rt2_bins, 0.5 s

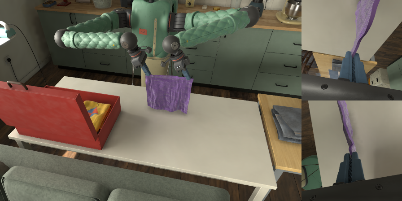R 732 125 1071, -3 47 -88, 100 0 -3, 3. L 731 345 1076, -3 49 -87, -100 0 3, 3. Base. Camera 1757 355 1739, -76 -16 -64, -21 98 1

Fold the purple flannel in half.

0 159 128 101 127 136 128 255 159 128 101 129 136 127 255 128 128 128
